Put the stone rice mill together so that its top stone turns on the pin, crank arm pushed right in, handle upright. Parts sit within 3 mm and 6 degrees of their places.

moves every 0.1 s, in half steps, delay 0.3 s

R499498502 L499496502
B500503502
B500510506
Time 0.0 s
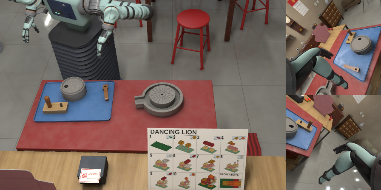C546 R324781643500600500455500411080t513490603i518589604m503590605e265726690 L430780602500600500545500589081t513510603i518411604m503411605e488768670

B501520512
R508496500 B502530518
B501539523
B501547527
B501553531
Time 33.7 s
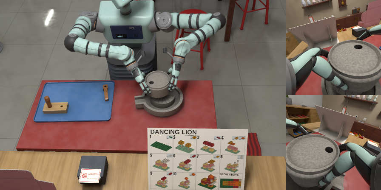C546 R488810561551586505508501400080t511485601i519594602m504589605e390765605 L514810564450586491483500598081t512514602i517408603m503410605e585770644

Ri505480505 L481490507i506528505
R515484511t528531502 Lt523473503
R515486511498500501500t528531502
Rt528530503
Ri505479506 Lt523474503
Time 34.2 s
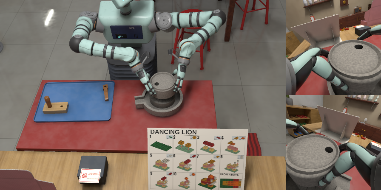C546 R493812560551586505508501400080t511485601i518594602m504589605e397767604 L519812563450586491482500598081t512515602i518409604m503410605e586768648

Rt527530503 Lt523475503
hold
Rt527530503 Lt522476503
Lt522477503
hold
Lt522478503
Rt526531503 Lt522479503
hold
Lt522480503
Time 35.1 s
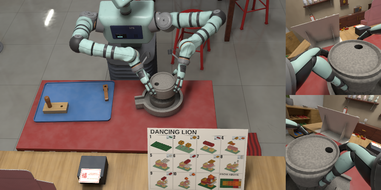C546 R493812560551586504508500400080t511485601i518594602m504589605e397767604 L519812563450586491481499598081t512514602i518409603m503410605e586768647

Lt521481503
hold
Lt521482503i506527505
Rt526530503
Rt525530503 Lt521483503
hold
Lt522483503
Lt522484502
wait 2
R511492512 L473494509t521485502
R509500512t525529503 L471502509t523485502
R507506513 L471504509t522485502
R509506510t525529504 L471504509t521485503i506526505
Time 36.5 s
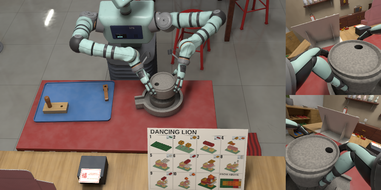C546 R493812560551586504508500400080t511485601i518594602m504589605e397767604 L519812563450586491481500598081t512515601i518409604m503410605e586768647

R511506510 L473506509
R513506511t525529504 L477506508
R515506511t525529504 L479504507
R515504509 L479502507t522483503
R515500509i505480505 L477500508t521483504
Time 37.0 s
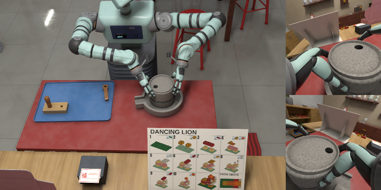C546 R492817561551586504508500400080t510484601i518593602m504589605e396769604 L518817564450586491481500598081t512517601i517410604m503410605e586770646

R513498511 L477498508t521482504i507525505
R513498511t525530504 L477498508t520482504
R515500509 L477498506t519482504i507525505
L477496506t519481504
R512498507 L476496504
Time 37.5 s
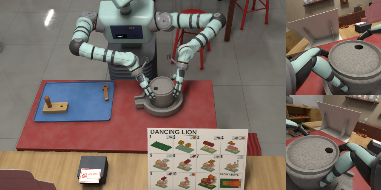C546 R492820561551586504508499400080t510485601i519594602m504589605e396772603 L518821564450586490481500598081t512517601i517410604m503410605e586772646

Rt526530504i503479505
L476494504502504501500
Lt518480505i506526505
hold
R512496505 L477494506
R505496505 L485494506t518479505
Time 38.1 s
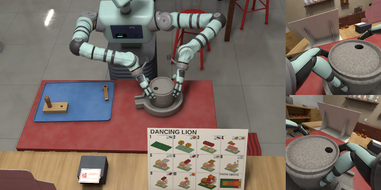C546 R492821561551586503508499400080t510485601i519594602m504589605e396772603 L518821564450586489480501598081t512517601i518410604m503410605e586773645

R493496504 L496492507
R477490500t524530503i501480505 L513488509t517479505
R465476499 L526476512t514478505
R469444500t515527502 L524444512t510480504i501521503
R479416497t513520500i500491502 L515418509t505486502i500513501
R485414498t507513500i498506500 L510414506t502494501i500504500
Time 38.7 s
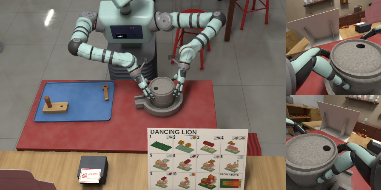C546 R489821561551586504508499400080t520488603i522588604m504589605e393772603 L520821564449586490481500598081t519514602i523415606m503410605e586770648

R490430501t495495500i497513498 L507430504t492506499i499491499
R492458500t482481499i497514497 L505458503t487513498i496477497
Rt481479498 Lt487513497i496476496
R499494502t486484497 Lt492509498i496481496
Lt496505498
